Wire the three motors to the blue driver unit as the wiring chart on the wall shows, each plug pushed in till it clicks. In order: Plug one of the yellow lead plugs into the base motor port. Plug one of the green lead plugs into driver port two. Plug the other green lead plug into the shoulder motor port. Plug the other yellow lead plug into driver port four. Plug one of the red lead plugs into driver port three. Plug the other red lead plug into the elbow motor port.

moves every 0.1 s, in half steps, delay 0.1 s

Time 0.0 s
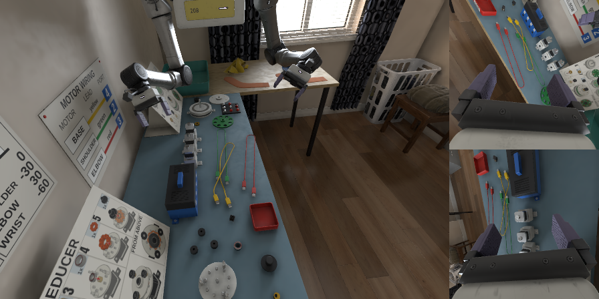C541 R430611429537581454407535485094e439605521 L560606464434550444425463555094e568598567

hold
B503500500
B510500500
B519500500
B530500500
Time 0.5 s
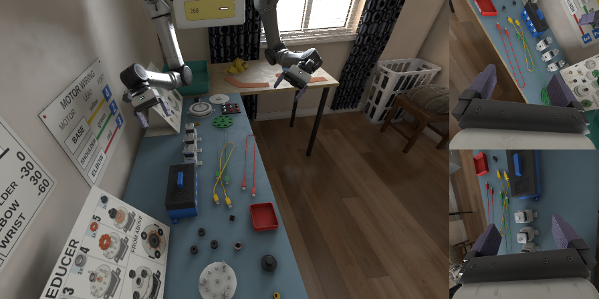C541 R430611427537581454407535485094e439605519 L560606462434551444425463555094e568598566

B539500500
B548500500
B555501500
B560501500
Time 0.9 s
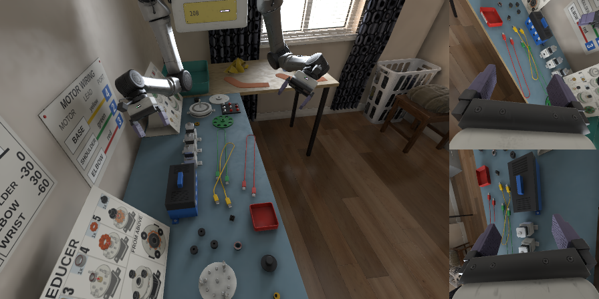C541 R432611409537581454407535485094e441605504 L561606445434550444425463555094e570598550

B564500500
B568500500
B569500500
B570500501
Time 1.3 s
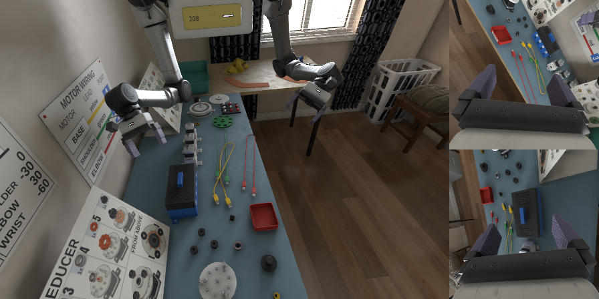C541 R434611381537581454407535485094e443605477 L564606417434550444425463555094e572598523

B568501501
B566500500
B561500500
B556500500
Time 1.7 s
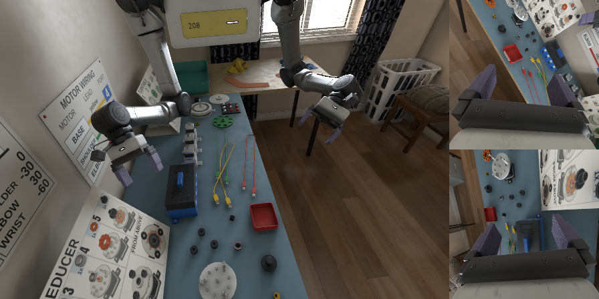C541 R438611352538581454407535485094e446605447 L567606388434550444425463555094e575598494

B549500500
B541500500
B533500500
B523500500
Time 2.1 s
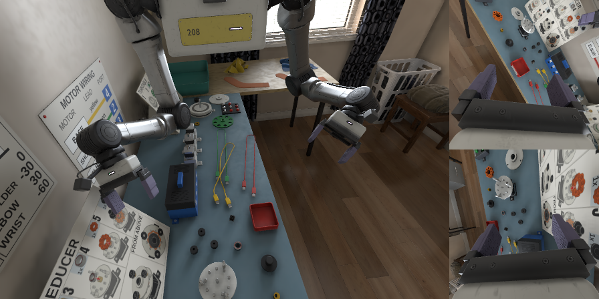C541 R439611332538581454407535485094e448605426 L569606367434550444425463555094e577598473

B513500500
hold
hold
hold
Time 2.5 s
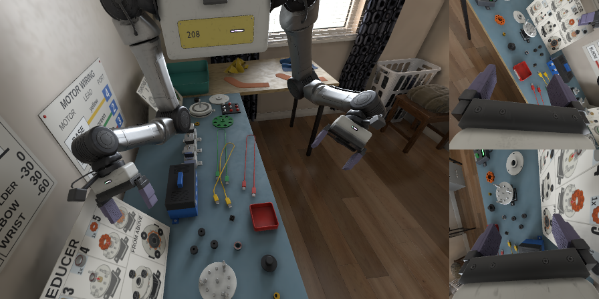C541 R440611328538581454407535485094e449605419 L569606363434550444425463555094e578598466

hold
hold
R500504500 L500504500
R500516500e500516500 L500516500e500516500
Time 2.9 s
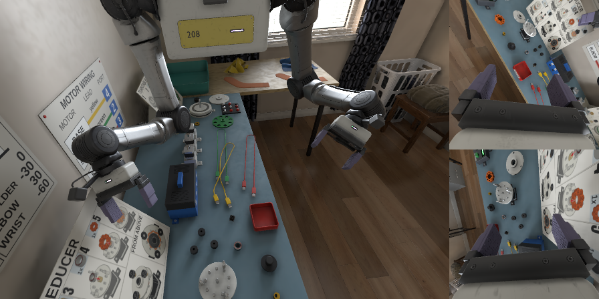C541 R440611327538581454407535485094e449605420 L569606363434550444425463555094e578598466

R500532500e500534500 L500532500e500532500
R500542500e500544500 L500542500e500544500
R500540500e499542498 L500540500e502542499
R500530500e499534498 L500530500e502534499
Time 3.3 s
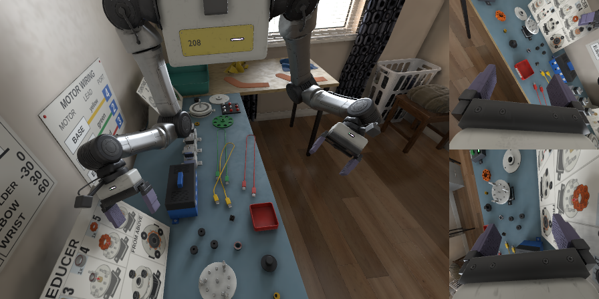C541 R440618327538581454407535485094e449610420 L569613363434550444425463555094e578603466

R500514500e502516499 L500514500
hold
hold
hold
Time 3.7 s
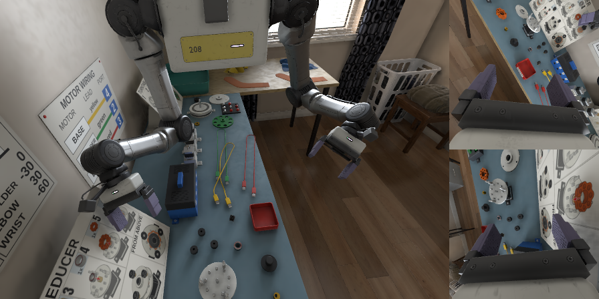C541 R440621327538581454407535485094e449615419 L569616363434550444425463555094e578608466

L497502500499502498500
L494506500498504494500
L490508498495508491500
L486512499494512487500
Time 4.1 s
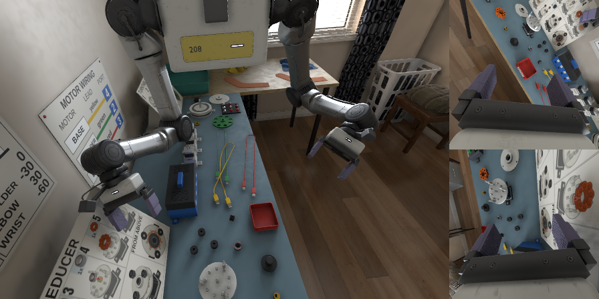C541 R440621327538581454407535485094e449615419 L568617363434552445425467558094e578608466

L480516499491516484500e496504493
L476518497491518481500e492506491
L472522498489522478500e495506491
L469524498485528473500e498504491
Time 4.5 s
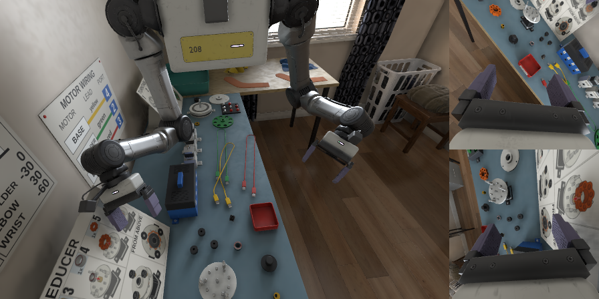C541 R440621327537581454407535485094e449615419 L563621363435557450431482570094e577609465

L467526499484532472500e496504490
L463528500483534468500e498504489
L459530501481538466500e498504489
L457532503477544464500e497504487
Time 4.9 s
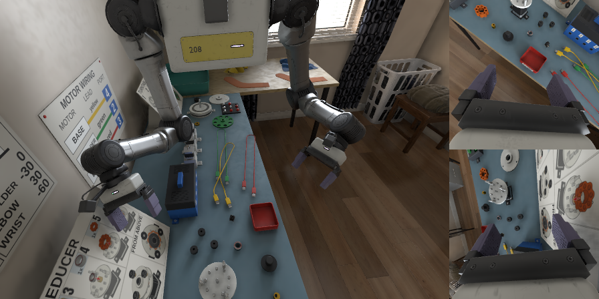C541 R440621327537581454407535485094e449615419 L556626362437564457446503584094e577609463

L454532502476550463500e495504485
L453532504474552461500e494506484
L453532506473556460500e495506485
L453532509473560460500e495506485
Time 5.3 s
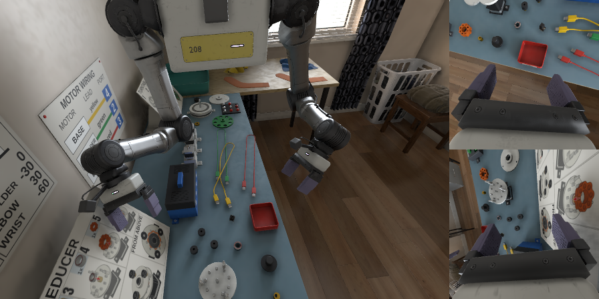C541 R440621327537581454407535485094e449615419 L547633363442574466485530594094e576610460

L453530509472566458500e496504483
L451528508471570457500e494504481
L451526511469574458500e493504482
L454526514469576458500e494506484
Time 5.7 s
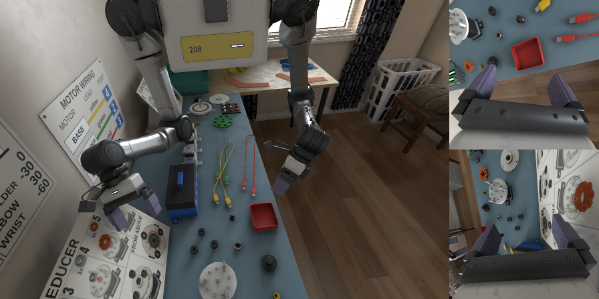C541 R440621327537581454407535485094e449615419 L535640366454586476549547574094e574612456

L454522514471580457500e494506484
L454518514471582457500e494504481
L456516514471584457500e494504484
L458514515473586457500e494504484
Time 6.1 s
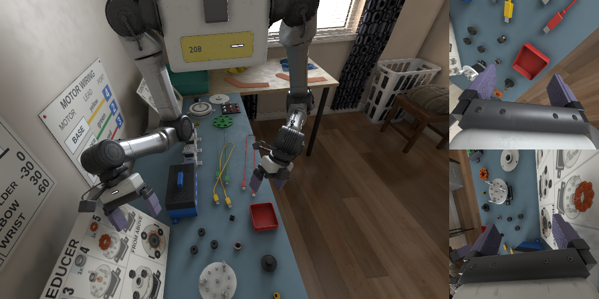C541 R440621327537581454407535485094e449615419 L525644369470593479592534520094e573613452

L459510517473588457500e493504485
L461508516473588457500e493504485
L461506516476588457500e491504487
L462502517478586456500e491504487
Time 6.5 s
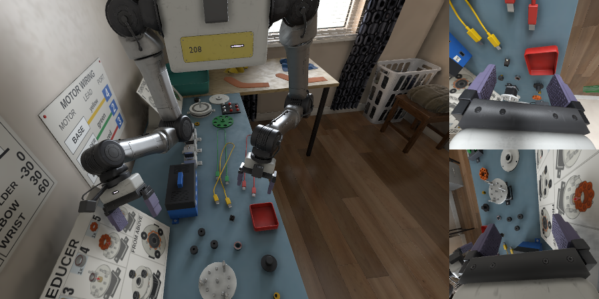C541 R440621327537581454407535485094e449615419 L518646372484596475592505461094e572613450

L460498518479586455500e491502487
L463496519480584456500e492502488
L465494517482582455500e491502489
L466492519482580455500e492504491
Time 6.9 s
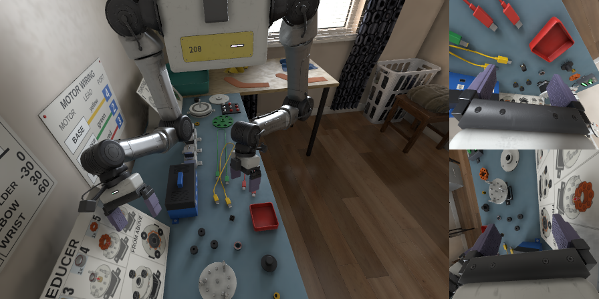C541 R440621327537581454407535485094e449615419 L510646376497594466548471417094e570614447

L466488519483578456500e492502491
L469486519485574455500e492502491
L469484519484570453500e492502491
L469482519485566455500e494502490
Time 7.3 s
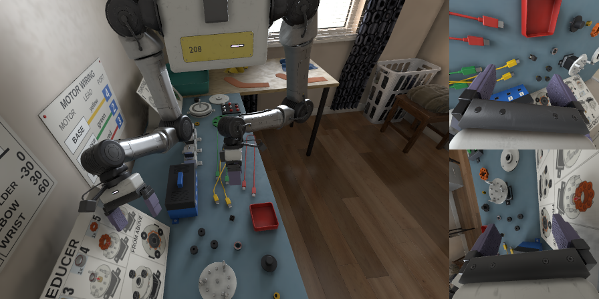C541 R440621327538581454407535485094e449615419 L503643380506588453484454412094e569614445

L472480519486562456500e495502491
L474480519485558458500e495502494
L474482519486552459500e495502494
L476482521487548461500e495500494
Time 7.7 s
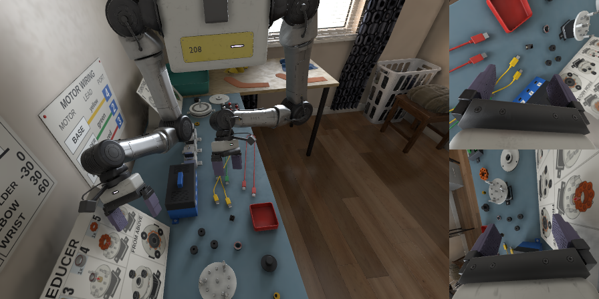C541 R440621327538581454407535485094e449615419 L496638385509578438430461440094e567615443

L477482520489544462500e495500497
L479484518490540467500e493502498
L479486518492536470500e493502498
L482488519494530471500e492502499
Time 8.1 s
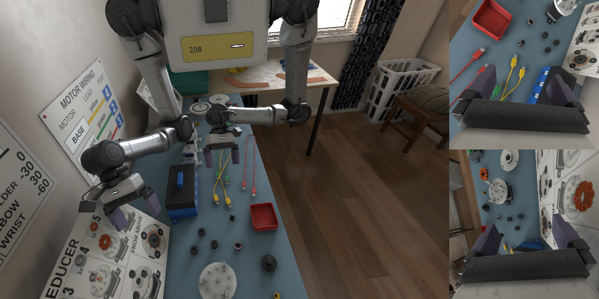C541 R440621327538581454407535485094e449615419 L492635389508571430408478467094e566615442

L483490517493526474500e492500499
L485492516494524478500e494500500
L486492512494520481500e494500500
L488494510495516485500e494502500
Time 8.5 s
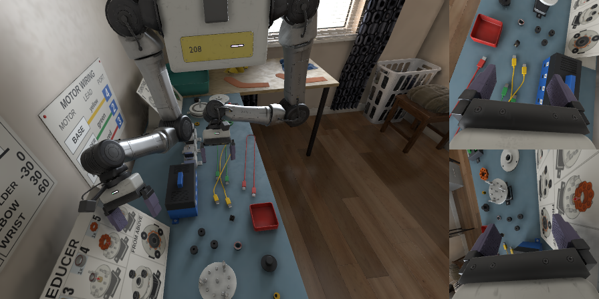C541 R440621327538581454407535485094e449615419 L489633392507567426402492484094e565615442

L491496508496512490500e496502501
L494496505498508491500e496500501
L497498503
L498498501
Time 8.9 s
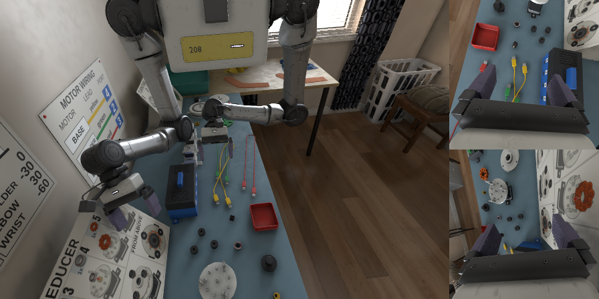C541 R440621327538581454407535485094e449615419 L487632393506564424400500491094e564615442

hold
hold
hold
L500490500500500500460
L500480500500500500460
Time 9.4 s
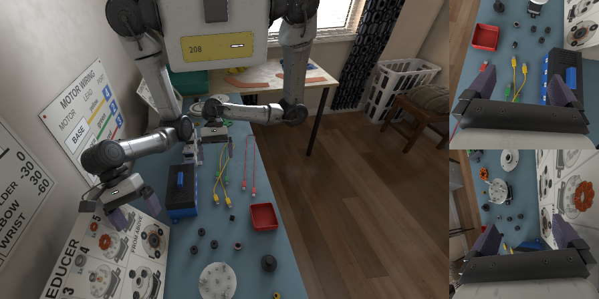C541 R440621327538581454407535485094e449615419 L487632394506564424400500491094e563615442

L500476500500500500460
L500480500
L500488500500500500460
L500496500500500500460
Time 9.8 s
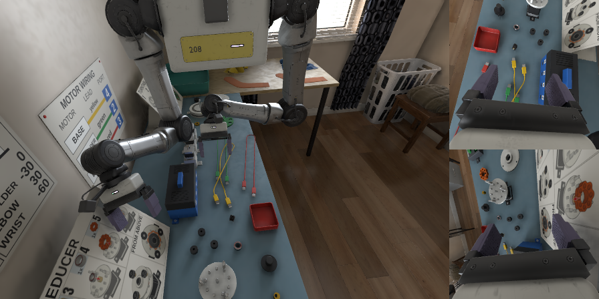C541 R440621327538581454407535485094e449615419 L487627394506564424400500492083e563615442

L500500500500500500460
L500500500500500500463
hold
hold
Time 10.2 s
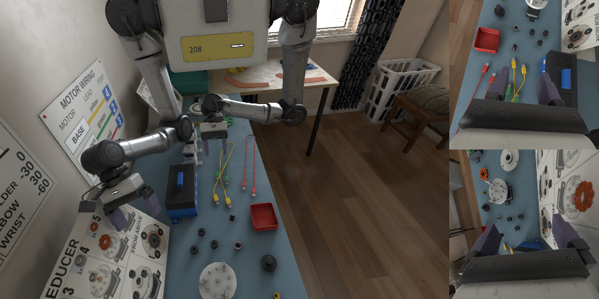C541 R440621327538581454407535485094e449615419 L487627394506564424400500492043e562615442

hold
hold
hold
R501484486496498501500
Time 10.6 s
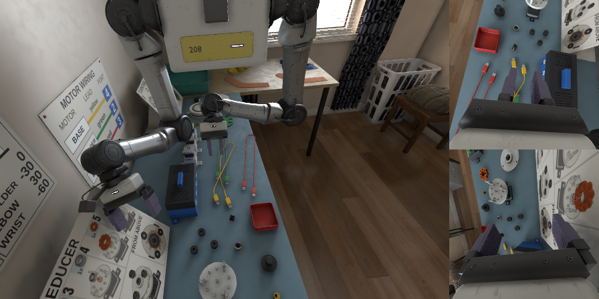C541 R440621327538581454407535485094e449615419 L487627394506564424400500492028e562615442

R504464470493496504500 L502504499
R505444454488494505500 L498520491500496500500
R506432442485494507500 L495536485502492499500
R506426437484494509500e485488431 L491548484503490500500
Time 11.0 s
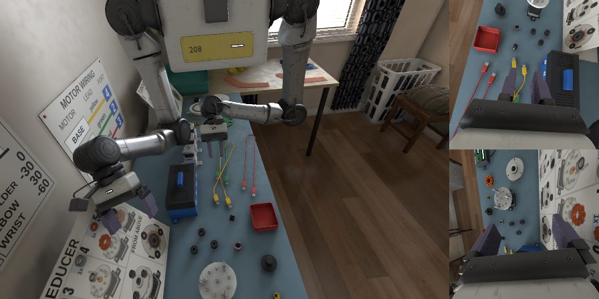C541 R441612320537579450407531480094e448614413 L487630393508564424401500490028e562615442

R506424434482492507500e483486428 L491552484501490502500
R505424435482492507500e484482427 L494554484500490500500
R506424437482492507500e487478427 L493554482500490500500
R508424435482492507500e493472427 L493554482503490500500
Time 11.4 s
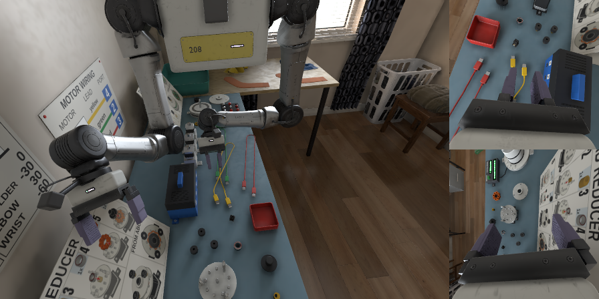C541 R442596306535574443407522472094e445611398 L485641389514565425402500482028e559616442

R508422435482492507500e518464426 L493554482503488500500
R507424438484494509500e521462429 L494554484501488502500
R508430442485494507500 L494554484501490502500
R505448456487496506500 L494548484503492500500
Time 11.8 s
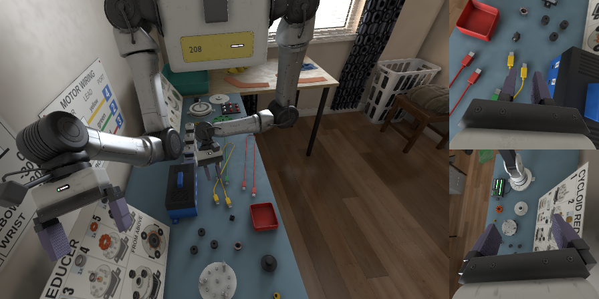C541 R443578291534568435408512464094e446602379 L484654385520566428404500473028e552616440

R502464469490496504500 L492538488501492502500
R501482486 L498522494
hold
L500500500
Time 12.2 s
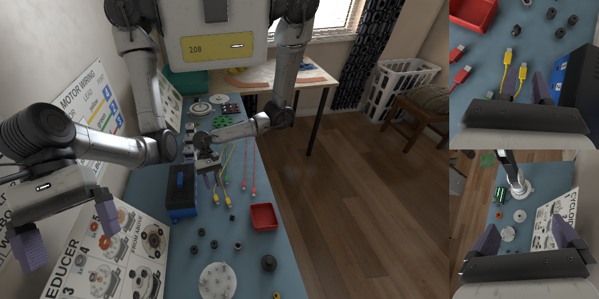C541 R443573287534566433408509461094e445600375 L483660383523566429405500469028e549616439

R500500500
hold
hold
L502512496
L502526490
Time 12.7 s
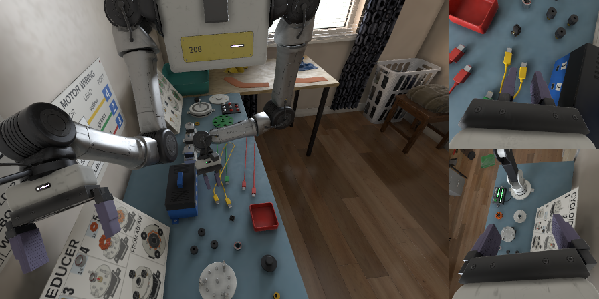C541 R443573287534566433408509462094e445600375 L483660383523566429405500470028e549616439

L504532486
L504532486
L504532489
L502526490
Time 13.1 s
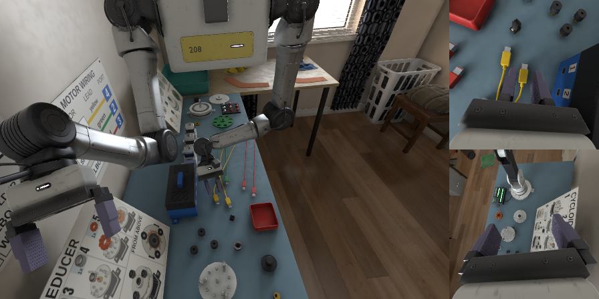C541 R443573287534566433408509462094e445600375 L483666380523566429405500469028e549616438

L500516494
hold
L501500502
L501498502502500499472
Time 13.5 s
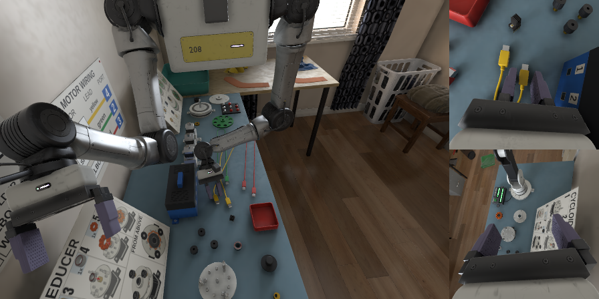C541 R443573287534566433408509462094e445600375 L483669379523566429405500469028e548616437

hold
L499500498500500500500
hold
hold
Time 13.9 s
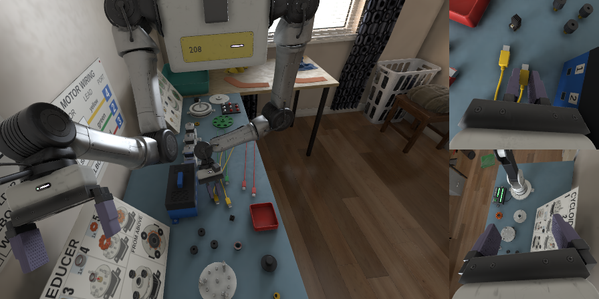C541 R443573287534566433408509462094e445600375 L483669379523567429405500469016e548616437

hold
L501498502500502500500
L500478506500508500500
L499458511500518500500
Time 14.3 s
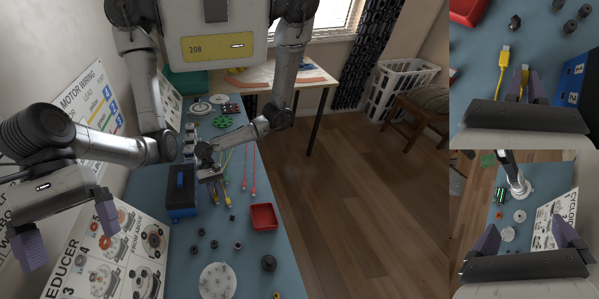C541 R443573287534566433408509462094e445600375 L483667380521567428404500472015e549616437

L497450521500528500500
L498454528500534500500
L495468534500536500500
L495486536500538500500
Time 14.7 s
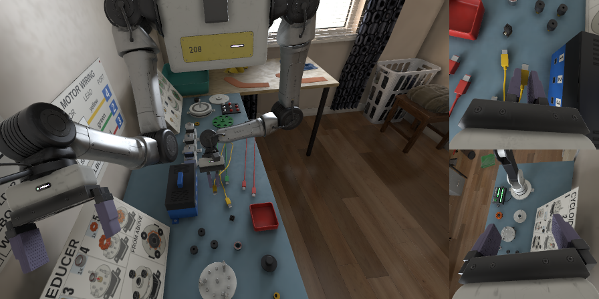C541 R443573287534566433408509462094e445600375 L483659384506567426400500491015e557616438

L493498538498538501500e549494489
L494500539498538501500
L493500541500538500500
L493500541500538500500
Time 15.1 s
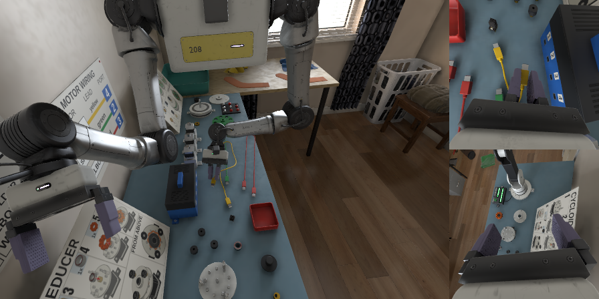C541 R443573287534566433408509462094e445600375 L482658393485566427402500519015e567615436

L494502542500538500500
L494500542500538500500
L493500541500538500500
L493500541500538500500
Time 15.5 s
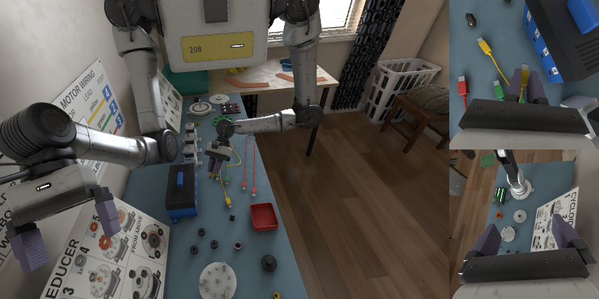C541 R443573287534566433408509462094e445600375 L480658402466566433411500546015e576613434

L496500541500538500500
L495500544501538502500
L495500544501538502500
L495500544500538500500
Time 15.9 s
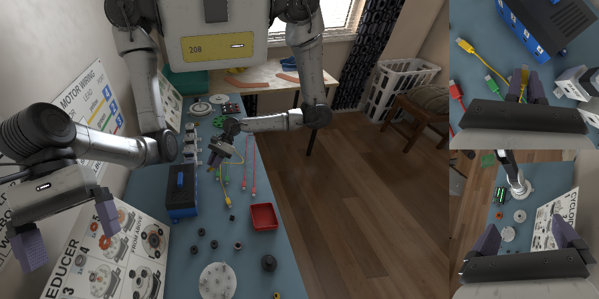C541 R443573287534566433408509462094e445600375 L479658411448566446427500569015e582611430

L496500541500538500500
L495502544502538499500
L495500544500536500500
L495500544500536500500
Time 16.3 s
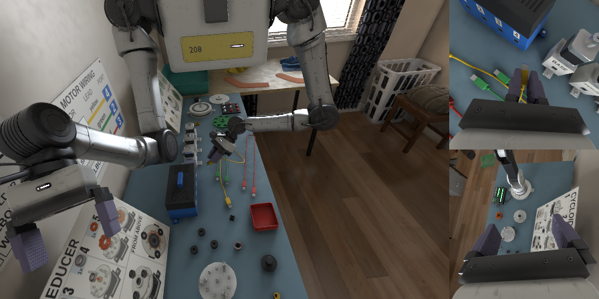C541 R443573287534566433408509462094e445600375 L478658420436567462449500586015e586608424

L495502544500538500500
L493506541500538500500
L484522530500538500500
L474536519502536499500
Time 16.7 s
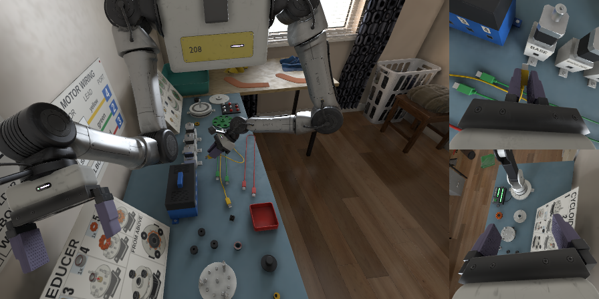C541 R443573287534566433408509462094e445600375 L477659429428566481475501597015e587607417

L467532508502526499500
L466520500500514500500
L477510498
hold
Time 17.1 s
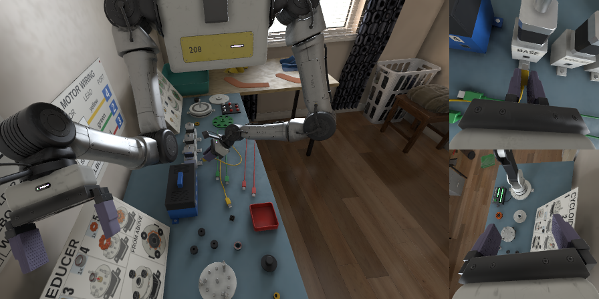C541 R443573287534566433408509462094e445600375 L470665431426566493491500600015e577607408

L500500500
hold
hold
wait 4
L493500501
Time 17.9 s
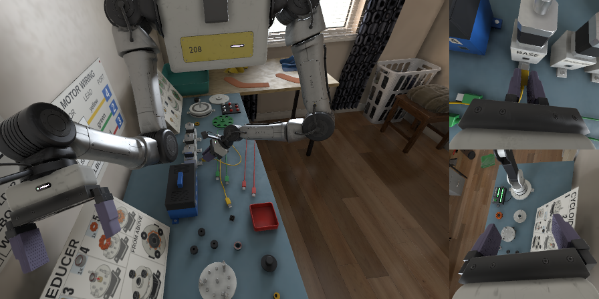C541 R443573287534566433408509462094e445600375 L470665431426566493490500600015e577607408

L486500499
L483500499
L485500497
L486500496
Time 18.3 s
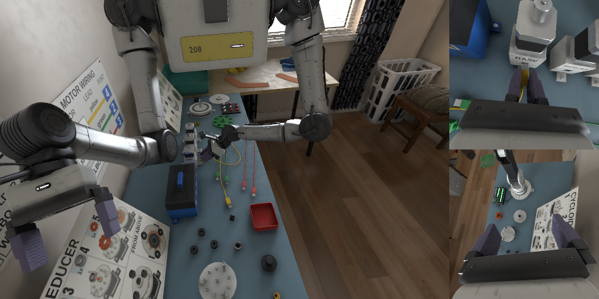C541 R443573287534566433408509462094e445600375 L467665431426567493490500600015e574608407

L483500499
L477500498
L475500498
L473500497
